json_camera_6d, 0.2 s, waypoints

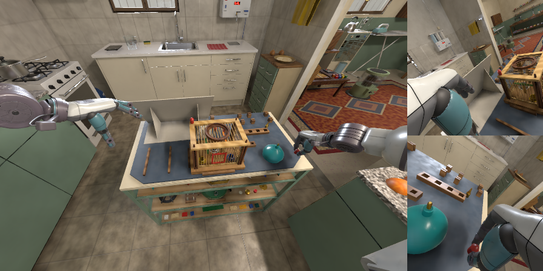R 500 80 717, 0 70 71, 5 -71 70, 3, tips 22 42 153, 24 76 155, 9 55 81. L -297 -27 513, 25 56 79, -46 78 -41, 119, tips 21 14 152, 30 -129 154, 5 -130 155. Base. Head -14 46. Camera 627, 0 -70 -72
{"right": {"position": [0.500, 0.080, 0.717], "rotation": [-0.999, -0.034, 0.038, 0.051, -0.714, 0.699], "gripper": 0.003, "thumb": [0.022, 0.042, 0.153], "index": [0.024, 0.076, 0.155], "middle": [0.009, 0.055, 0.081]}, "left": {"position": [-0.297, -0.027, 0.513], "rotation": [0.849, 0.260, -0.461, -0.464, 0.785, -0.411], "gripper": 0.119, "thumb": [0.021, 0.014, 0.152], "index": [0.030, -0.129, 0.154], "middle": [0.005, -0.130, 0.155]}, "base": [0.000, 0.000, 0.000], "head": [-0.238, 0.798]}

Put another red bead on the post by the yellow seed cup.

{"right": {"position": [0.490, 0.060, 0.695], "rotation": [-0.998, -0.045, 0.038, 0.059, -0.714, 0.698], "gripper": 0.000, "thumb": [0.021, 0.047, 0.152], "index": [0.024, 0.071, 0.153], "middle": [0.009, 0.054, 0.082]}, "left": {"position": [-0.298, -0.027, 0.512], "rotation": [0.849, 0.252, -0.465, -0.460, 0.785, -0.415], "gripper": 0.119, "thumb": [0.021, 0.013, 0.152], "index": [0.030, -0.129, 0.154], "middle": [0.005, -0.130, 0.155]}, "base": [0.001, 0.000, -0.001], "head": [-0.235, 0.798]}
